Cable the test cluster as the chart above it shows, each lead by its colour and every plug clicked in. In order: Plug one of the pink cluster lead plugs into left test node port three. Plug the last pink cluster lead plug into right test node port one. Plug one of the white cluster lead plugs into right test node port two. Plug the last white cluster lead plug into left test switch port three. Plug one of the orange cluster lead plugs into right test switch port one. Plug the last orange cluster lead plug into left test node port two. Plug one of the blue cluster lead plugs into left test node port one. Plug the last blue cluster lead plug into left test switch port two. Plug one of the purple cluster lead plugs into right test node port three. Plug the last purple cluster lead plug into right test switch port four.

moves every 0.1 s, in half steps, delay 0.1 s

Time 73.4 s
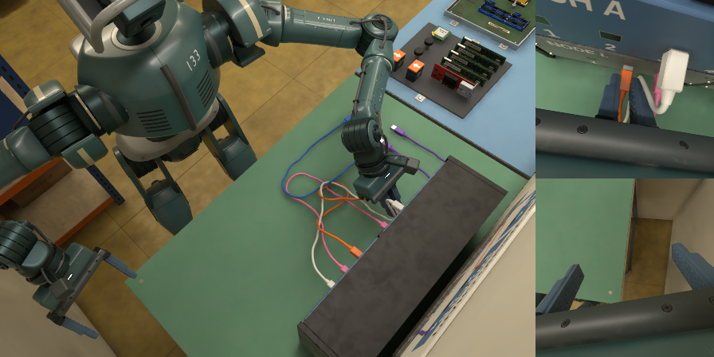C561 R411697296547585476453500412110e318673332 L553725349540583462430501429013e549684443

L527502476
L527502474493498495500
L524502479491498493500
L524504479491500491500
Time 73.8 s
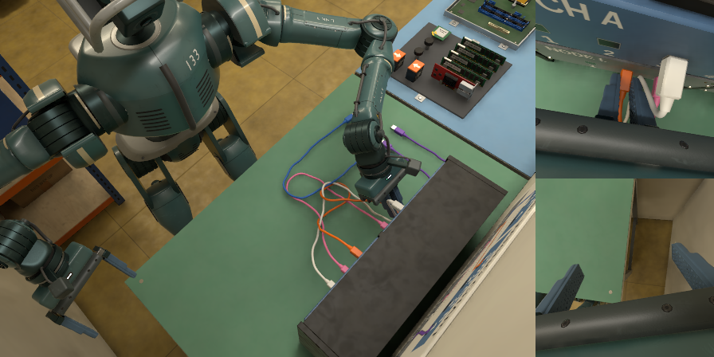C561 R410697297547585476453500412110e318673332 L554725348540582460430500429013e549685443

L524504481491500491500
hold
hold
L516502486498498496500
